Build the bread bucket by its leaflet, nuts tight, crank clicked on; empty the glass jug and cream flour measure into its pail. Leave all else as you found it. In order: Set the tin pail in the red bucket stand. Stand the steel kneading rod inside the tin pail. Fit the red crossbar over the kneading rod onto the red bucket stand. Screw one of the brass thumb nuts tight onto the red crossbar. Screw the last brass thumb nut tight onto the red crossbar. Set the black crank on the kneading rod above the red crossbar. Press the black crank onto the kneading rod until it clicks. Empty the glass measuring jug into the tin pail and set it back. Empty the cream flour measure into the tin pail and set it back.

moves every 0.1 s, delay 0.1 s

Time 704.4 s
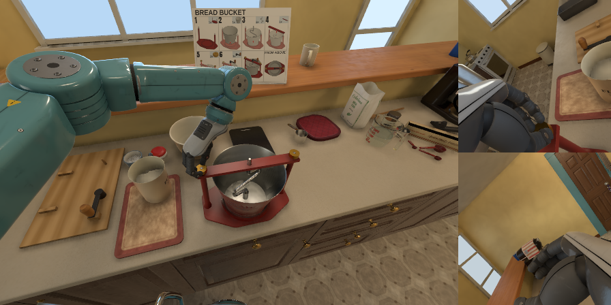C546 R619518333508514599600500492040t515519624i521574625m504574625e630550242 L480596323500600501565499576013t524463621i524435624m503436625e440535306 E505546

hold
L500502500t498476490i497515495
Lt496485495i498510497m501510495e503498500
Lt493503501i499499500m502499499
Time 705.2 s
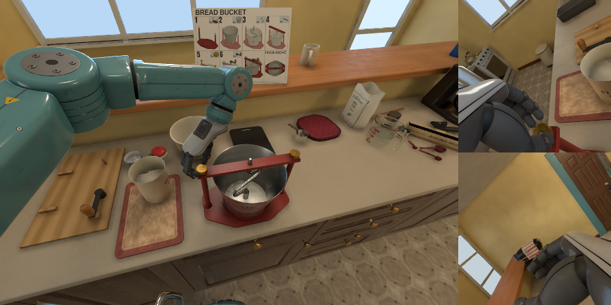C546 R619518333508514599600500492040t515519624i521574625m504574625e630550242 L480596322500600500566500575037t516478624i524426626m506426626e440535306 E505546

L501500500t498506500m501499500
Lt501498500m500501500
hold
Lt502496500
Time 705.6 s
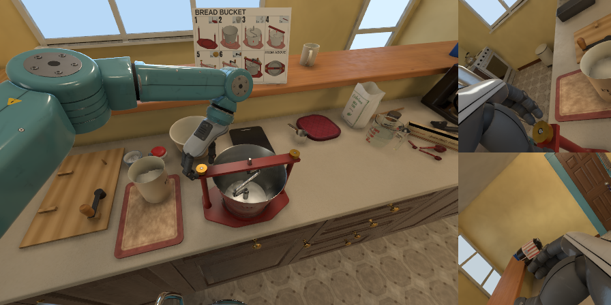C546 R619518333508514599600500492040t515519624i521574625m504574625e630550242 L480596322500600500566500575043t514483625i524426625m507425626e440535306 E505546

hold
hold
hold
L500491500
L498481500500499500500t500503500i500497500m500498500
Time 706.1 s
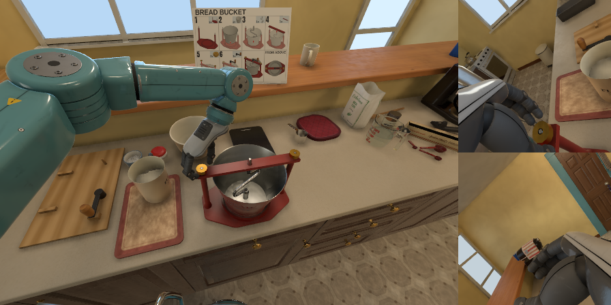C546 R619518333508514599600500492040t515519624i521574625m504574625e630550242 L480595322500600500566500575040t515481625i524426625m506425626e440534306 E505546

L491477501500492500500
Re500500500 L482480502500483500500m500498500e480484497
L471488503500475500500e470484496
L465496503500469500500e462491495
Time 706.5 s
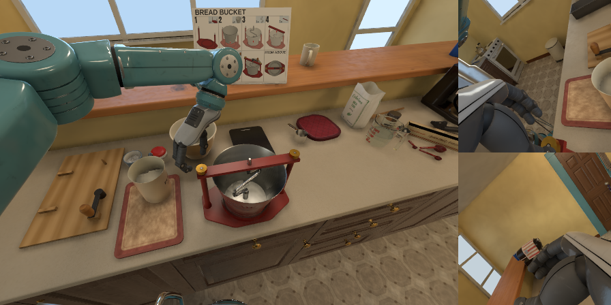C546 R619518333508514599600500492040t515519624i521574625m504574625e630550242 L473587323500600501548500588045t515483625i524423625m506423626e432528305 E505546

L461500503500465500500e455499493
L460500504500464500500e453502490
L460499504500464500500e453501486
L460500503499464500500e455501483
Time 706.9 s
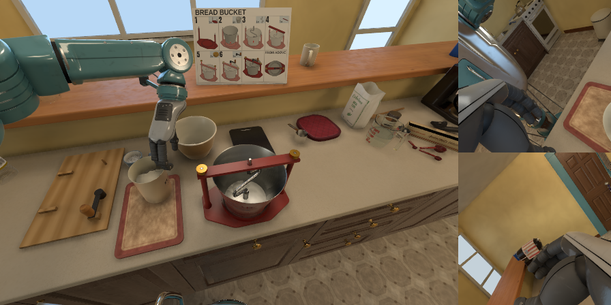C546 R619518333508514599600500492040t515519624i521574625m504574625e630550242 L459587325500600501505499600046t515484625i524423625m506423626e418528302 E505546

L461500504500464499500e455503480
L461501504500464500500e455507476
L460500504500464500500e458508475
L460500503500465500500e461506472
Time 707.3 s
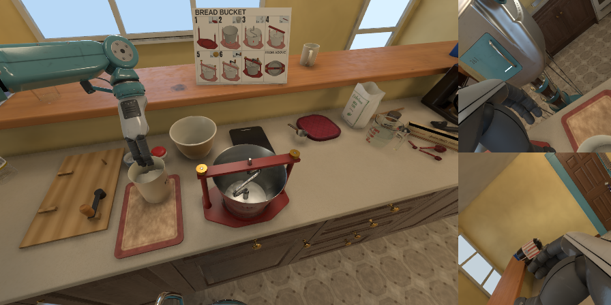C546 R619518333508514599600500492040t515519624i521574625m504574625e630550242 L442587326500600500454500589046t515484625i524423625m506423626e399529294 E505546

L461500503500465500500e464504470
L461500503500464500500e467503469
L460500504500464500500e470503468
L460501504500465500500
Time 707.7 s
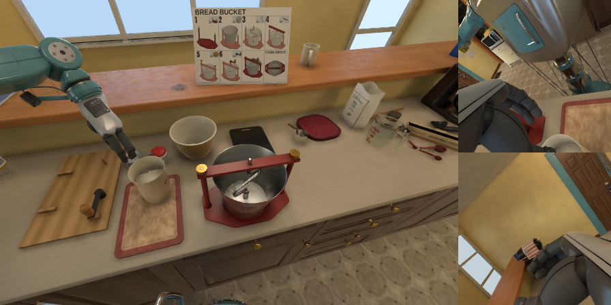C546 R619518333508514599600500492040t515519624i521574625m504574625e630550242 L426587328500600500416500554046t515484625i524423625m506423626e383531281 E505546

L459504504500465500500
L458510504500466500500
L458524503501472500500
L459538503501479500500
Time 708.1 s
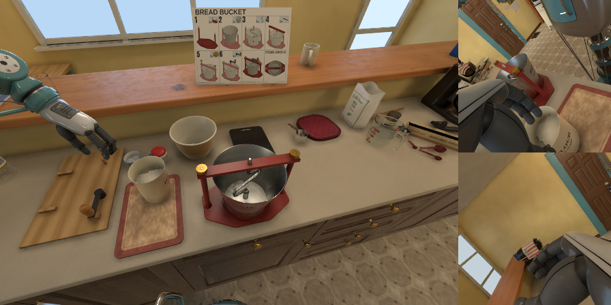C546 R619518332508514599600500492040t515519624i521574625m504574625e630550242 L406591329500600500400500504046t515484625i524423625m506423626e371536265 E505546

L462547504500485500500
L464550504500488501500e499511499
L468548503500490501500e502510504
L471542502501492501500
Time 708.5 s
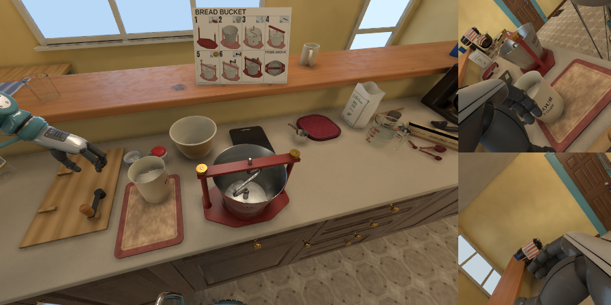C546 R619518332508514599600500492040t515519624i521574625m504574625e630550242 L393609331500600500401500486046t515484625i524423625m506423626e370540263 E505546

L478532502501494500500
L485521502500496500500
L493511501500498501500
hold
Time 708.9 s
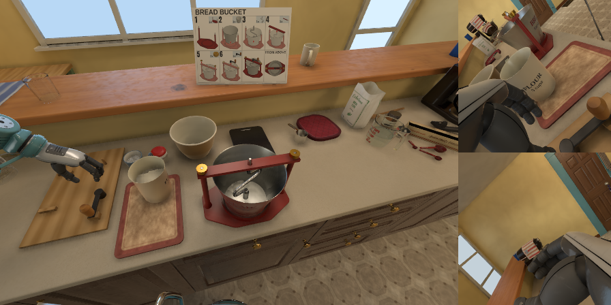C546 R619518332508514599600500492040t515519624i521574625m504574625e630550242 L384621331500600500403500478046t515484625i524423625m506423626e372545266 E505546

hold
hold
hold
L500508500t500498500i500501500m500501500
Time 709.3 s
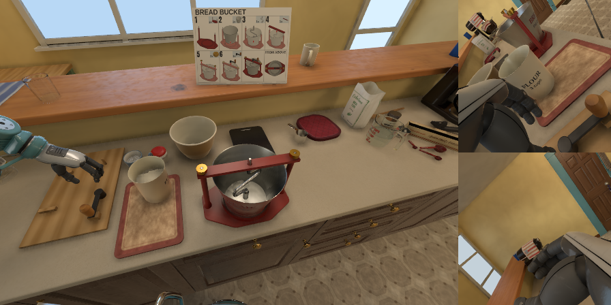C546 R619518332508514599600500492040t515519624i521574625m504574625e630550242 L384621331499600500403500478046t515484625i524423625m506423626e371545266 E505546

L500516500t501491499i499504500m500504499
L499524500500499499500t500497500i500503500m500503500
L499527500t500493499i500504499m500504499
L499526500t501486497i499507498m500507498e505519505
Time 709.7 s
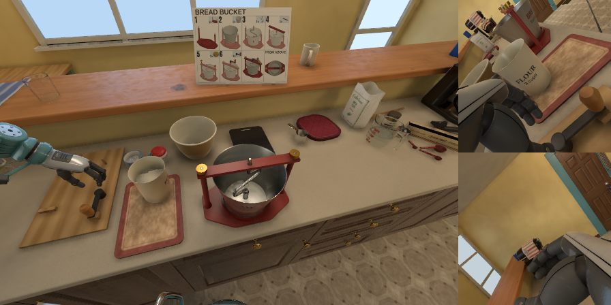C546 R619518332508514599600500492040t515519624i521574625m504574625e630550242 L384630331500600500403500477037t515478624i524426625m506426625e373550269 E505546

L500521500t500501500i500501500m500501500e504518503
L500519499e504515502
L500518500m500496501e505513503
L500517500e505514503
